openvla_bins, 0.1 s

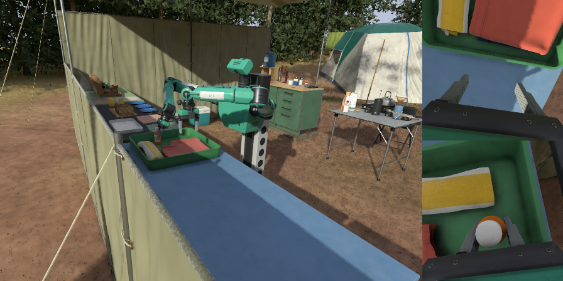R -380 -34 1810, -42 90 7, -52 -30 80, 43. L -126 -60 1454, -3 94 34, 86 -15 48, 88. Base. Camera 670, 3 -94 -34

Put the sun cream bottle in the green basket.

128 128 128 128 128 128 132 128 128 128 128 128 128 203 128 128 128
